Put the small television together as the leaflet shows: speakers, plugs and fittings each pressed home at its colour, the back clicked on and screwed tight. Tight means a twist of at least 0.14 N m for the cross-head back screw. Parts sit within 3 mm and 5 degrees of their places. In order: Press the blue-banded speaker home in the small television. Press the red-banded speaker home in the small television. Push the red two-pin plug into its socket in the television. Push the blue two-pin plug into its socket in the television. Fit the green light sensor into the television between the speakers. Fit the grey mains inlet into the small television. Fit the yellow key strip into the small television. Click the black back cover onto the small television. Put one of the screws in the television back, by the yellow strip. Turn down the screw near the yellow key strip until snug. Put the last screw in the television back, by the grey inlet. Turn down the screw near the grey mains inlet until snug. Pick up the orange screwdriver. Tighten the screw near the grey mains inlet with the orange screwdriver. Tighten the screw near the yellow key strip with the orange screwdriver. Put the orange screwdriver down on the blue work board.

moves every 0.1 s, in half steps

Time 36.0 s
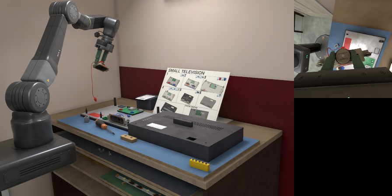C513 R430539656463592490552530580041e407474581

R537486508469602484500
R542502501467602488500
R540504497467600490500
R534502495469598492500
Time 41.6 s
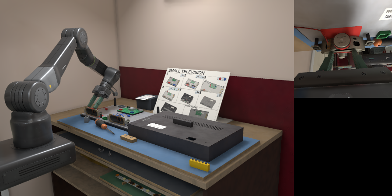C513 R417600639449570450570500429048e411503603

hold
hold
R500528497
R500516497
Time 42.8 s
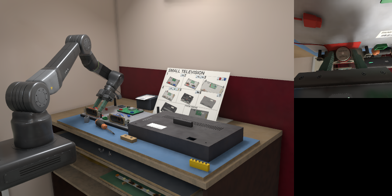C513 R422607644450571450570500429048e414511606

R496512495
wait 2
R500498497500500500460
R500498497500500500460
R500498497500500500460
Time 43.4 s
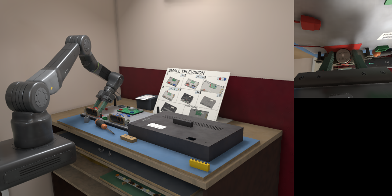C513 R421608644450571450570500429048e414511607

hold
R501498498502502501460
R501498498500500500490
R501498498500500500490
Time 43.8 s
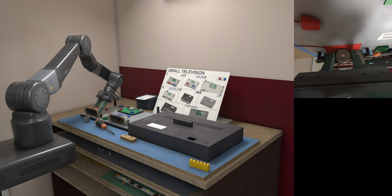C513 R421608644450571450570500429041e414511607

R500498497502502501490
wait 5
R500496497
R501494498
hold
hold
hold
R501496498
R501498498
R500498497500500500510
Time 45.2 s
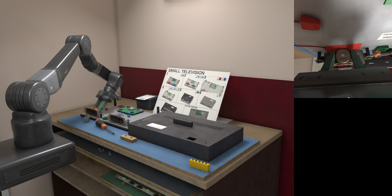C513 R421608644450571450570500429041e414511606

R500498497500500500507
hold
hold
R500498500
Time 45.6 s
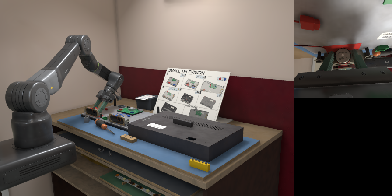C513 R421608643450571450570500429048e414511606

R505494504
R510486507
R516468509504500498500
R522450511513500492500
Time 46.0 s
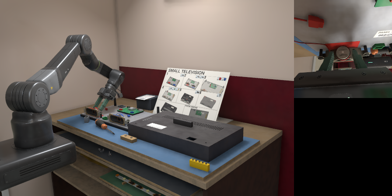C513 R424603646451573452570500429048e414511606

R524436505527500480500
R527432498540498470500
R530438490553490460500
R534450485560484453476
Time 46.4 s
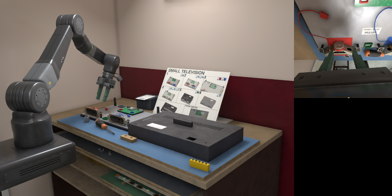C513 R429592646468591473573505431048e409487593

R535460484563478450500
R535470486560472450500
R532482487554470455500
R528494489548470463500
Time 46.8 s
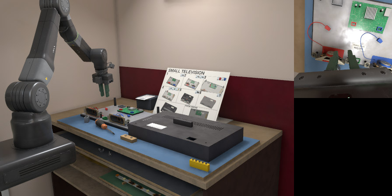C513 R437585642507598518588503452024e401466573

R519502492534476475500
R509504494518486486500
R505504496508494493500
hold
